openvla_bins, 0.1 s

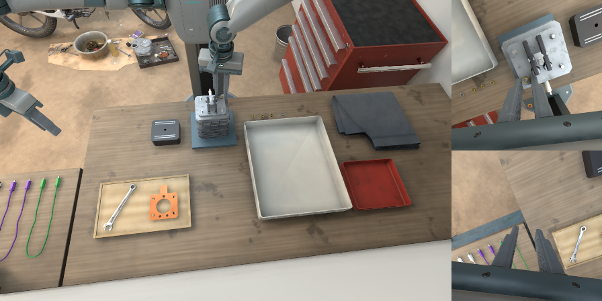R -527 -67 673, -2 44 90, 91 38 -16, 33. L -16 -202 798, -2 44 90, -99 -12 4, 18. Base. Camera 813, 2 -44 -90

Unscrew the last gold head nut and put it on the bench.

128 128 128 128 128 128 66 129 129 127 127 147 168 54 128 128 128
